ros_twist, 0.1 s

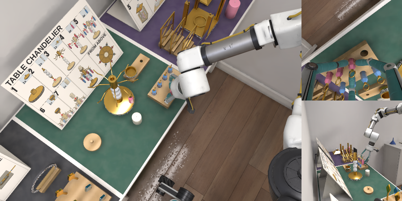R 376 -438 50, 28 -16 -95, 90 39 20, 20, tips 0 -16 199, 15 8 199, -14 9 199. Base. Camera 227 -51 1078, 19 -28 -94, -84 -54 -1

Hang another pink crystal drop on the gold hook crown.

twist: {linear: {x: 0.000, y: -0.001, z: -0.003}, angular: {x: 0.00, y: 0.00, z: 0.00}}
gripper: {position: 0.012}
thumb: {thumb_x: 0.000, thumb_y: 0.016, thumb_z: 0.000}
index: {index_x: -0.012, index_y: -0.006, index_z: 0.000}
middle: {middle_x: 0.012, middle_y: -0.006, middle_z: 0.000}
cmd_vel: {linear: {x: 0.000, y: 0.000}, angular: {z: 0.00}}
